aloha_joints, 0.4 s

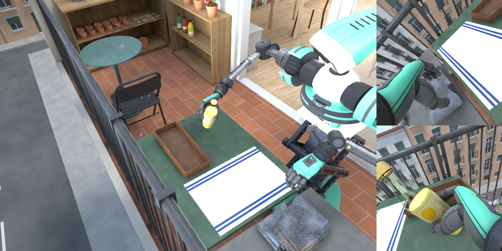R joints 123 110 -132 119 84 -12 52, 487 -362 134, 45 69 -57, 87 -49 9, 58, tips 13 8 124, 24 81 125, 6 82 125, -10 42 56, -22 41 51. L joints 47 65 -32 135 57 -84 45, 444 196 174, -1 -1 -100, -98 18 1, 60, tips 15 -9 124, 21 -84 126, 4 -85 125, -12 -85 122, -27 -83 111. Torso joints 233. Base. Camera 1089 566 1093, -33 -66 -68, -85 52 -8
[0.825, 1.130, -0.557, 2.349, 0.992, -1.473, 0.779, 0.63, 0.015, -0.009, 0.124, 0.021, -0.084, 0.126, 0.004, -0.085, 0.125, -0.012, -0.085, 0.122, -0.027, -0.083, 0.111, 2.151, 1.914, -2.312, 2.076, 1.468, -0.205, 0.902, 0.61, 0.013, 0.008, 0.124, 0.024, 0.081, 0.125, 0.006, 0.082, 0.125, -0.010, 0.042, 0.056, -0.022, 0.041, 0.051, 0.233, 0.000, 0.000, 0.000]

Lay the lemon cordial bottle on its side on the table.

[0.819, 1.133, -0.557, 2.350, 0.991, -1.468, 0.779, 0.63, 0.015, -0.009, 0.124, 0.021, -0.084, 0.126, 0.004, -0.085, 0.125, -0.012, -0.085, 0.122, -0.027, -0.087, 0.109, 2.132, 1.657, -2.286, 2.198, 0.758, -0.425, 1.594, 0.45, 0.020, 0.048, 0.115, 0.022, 0.061, 0.121, 0.005, 0.062, 0.120, -0.010, 0.043, 0.056, -0.021, 0.041, 0.052, 0.234, 0.000, 0.000, 0.000]
